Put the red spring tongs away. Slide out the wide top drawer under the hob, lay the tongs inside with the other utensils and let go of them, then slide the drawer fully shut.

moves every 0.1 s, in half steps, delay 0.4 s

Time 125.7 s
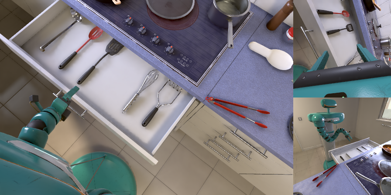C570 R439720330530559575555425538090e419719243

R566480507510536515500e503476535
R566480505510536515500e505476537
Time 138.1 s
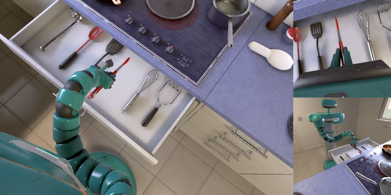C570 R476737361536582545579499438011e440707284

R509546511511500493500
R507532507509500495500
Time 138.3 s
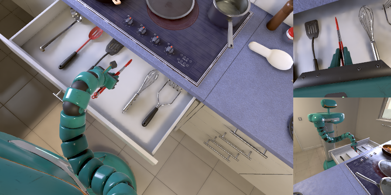C570 R479746365536582545578499438011e443713286

R505524505507500495500
R502514500
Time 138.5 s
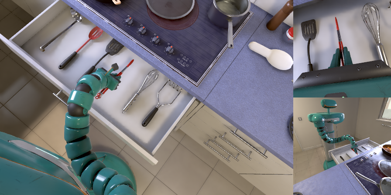C570 R481754367539578549579499438011e446719285

hold
R498498500502498500500
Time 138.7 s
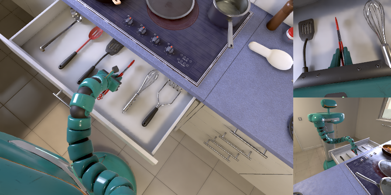C570 R482758369541576551579499438011e447724283

hold
R498498498500500500500
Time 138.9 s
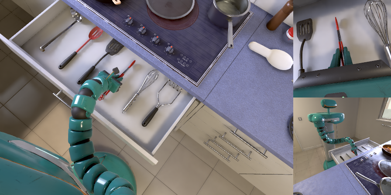C570 R483761369542574552579499438011e448727282

R498498498500500500540
R498498498500500500540
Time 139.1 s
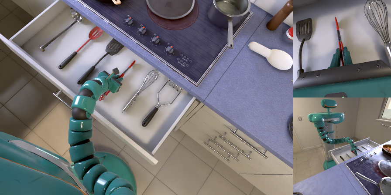C570 R483761369542574553579500438011e448728282

R498498498500500500540
R498498500500500500540
R498498500500500500540
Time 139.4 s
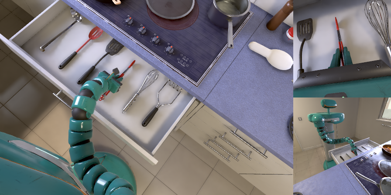C570 R483761369542574553579500439011e448728282

R500498498500500500535
hold
hold
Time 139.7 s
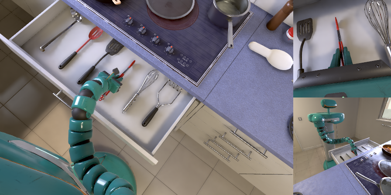C570 R483761369541574553579500439011e448728282

R498500500
hold
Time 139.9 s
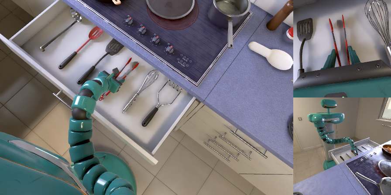C570 R482761369541574553579500439049e448728282

R498488498
R499468496
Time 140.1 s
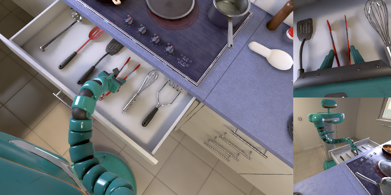C570 R483761369541574553579500439051e448727282

R491442493500498498500
R481418487497496494500e470450500
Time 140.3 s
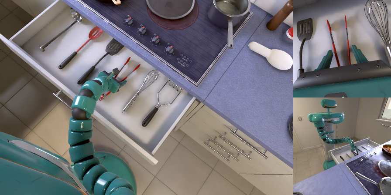C570 R483761369541574553579500439062e448728282

R464406479494490487500e457442492
R449406471489482480500
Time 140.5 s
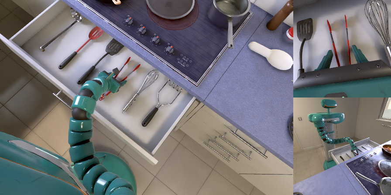C570 R482760369541574553579500439062e448727282

R438416465485476476500
R432426463483474474500
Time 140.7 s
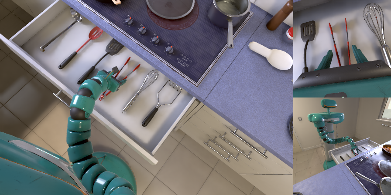C570 R482755368541574554580500439062e446724282

R428434462483474476500
R427446460481472477500
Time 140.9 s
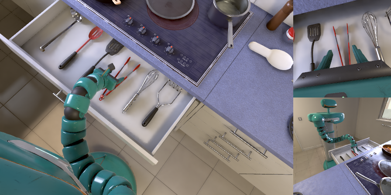C570 R479745366542573553581495442062e442718281

R427462458478470481500
R427474458478470485500
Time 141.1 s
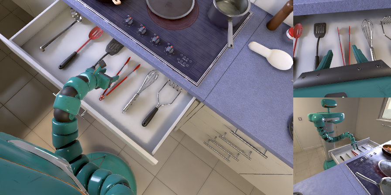C570 R472736363543572554586486450062e436713279

R427484458478470487500
R427492456475470489500e469480474
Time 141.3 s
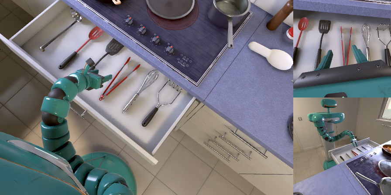C570 R465729359544572554588476460062e430709276

R429498456473470488500e470484480
R429500458473470490500e474490486
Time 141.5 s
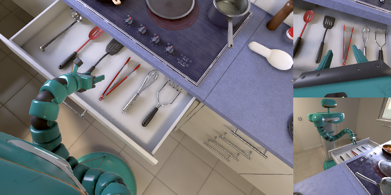C570 R457725355544573553590467472062e426706273

R425514458471472492500
R427514460473470488500
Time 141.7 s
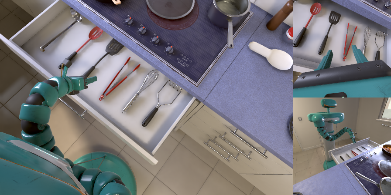C570 R450724350541575552591461485062e422703269

R433512459478468487500
R437520461482468483500
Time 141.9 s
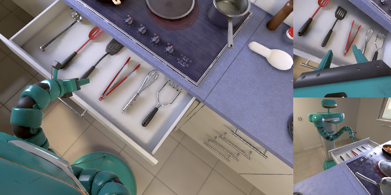C570 R443722346539577551590456499062e419701266

R440534466487470480500e479520473
R447544471491470477500e480536469
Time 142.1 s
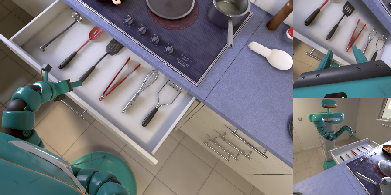C570 R435724342536581546588453512062e416700265

R459552478496472473500e489544464
R466560485502472472500
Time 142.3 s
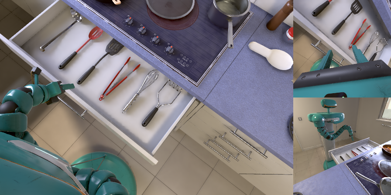C570 R428725337535583544583451526062e414698263

R474566495508474471500
R482570500512478471500
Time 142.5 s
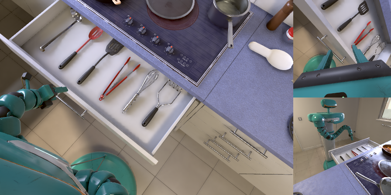C570 R421728334536582544576446538062e412700260

R494568511514482474500
R509562525515486478500
